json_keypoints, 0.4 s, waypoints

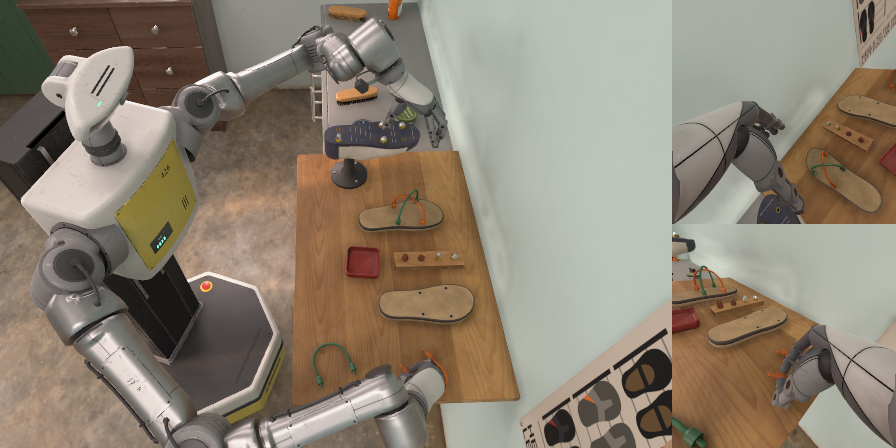R 725 -104 28, -33 31 -89, 67 75 2, 0, tips 18 39 122, 21 62 123, 7 47 71, -11 45 63. L 590 342 296, 0 0 -100, -100 0 0, 104, tips 9 10 133, 25 -112 135, 6 -113 135, -11 -113 131. Base. Camera 690 -472 1063, -19 55 -81, 95 32 0
{"right": {"points": [765.0, -142.0, 135.4, 718.8, -111.9, 28.3, 732.2, -97.0, 28.6], "thumb": [17.8, 39.2, 122.4], "index": [20.6, 61.9, 123.1], "middle": [6.9, 46.9, 71.0], "ring": [-10.8, 44.7, 62.9]}, "left": {"points": [590.2, 342.4, 415.8, 528.1, 342.2, 295.9, 651.8, 342.3, 295.6], "thumb": [8.8, 9.9, 133.1], "index": [24.9, -112.5, 134.8], "middle": [6.5, -112.6, 135.3], "ring": [-11.4, -113.3, 131.3]}, "base": [0.0, 0.0, 0.000]}

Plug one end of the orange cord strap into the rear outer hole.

{"right": {"points": [741.1, -106.9, 186.9, 718.3, -92.0, 69.6, 730.9, -76.6, 70.8], "thumb": [20.8, 58.2, 114.4], "index": [22.0, 46.2, 115.2], "middle": [6.9, 47.9, 68.0], "ring": [-10.8, 45.5, 60.5]}, "left": {"points": [589.8, 342.6, 415.8, 527.7, 342.4, 296.0, 651.4, 342.5, 295.7]}, "base": [0.0, 0.1, 0.000]}
